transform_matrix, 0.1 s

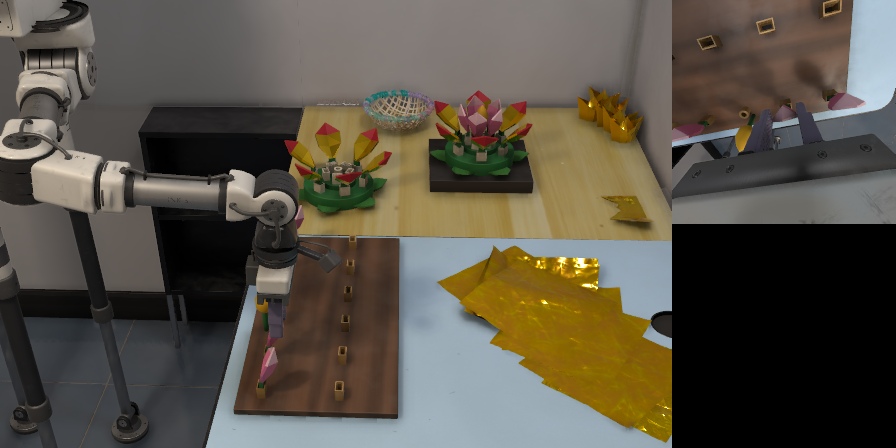R 694 -311 89, -5 -1 -100, 12 -99 1, 34. Base. Camera 999 -1337 942, -17 83 -54, 98 18 -3
matrix: 0.991 0.124 -0.048 0.694 0.123 -0.992 -0.012 -0.311 -0.049 0.006 -0.999 0.089; gripper: 0.034
base: 0.000 0.000 0.000

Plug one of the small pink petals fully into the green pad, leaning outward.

matrix: 0.991 0.124 -0.048 0.694 0.123 -0.992 -0.012 -0.311 -0.049 0.006 -0.999 0.094
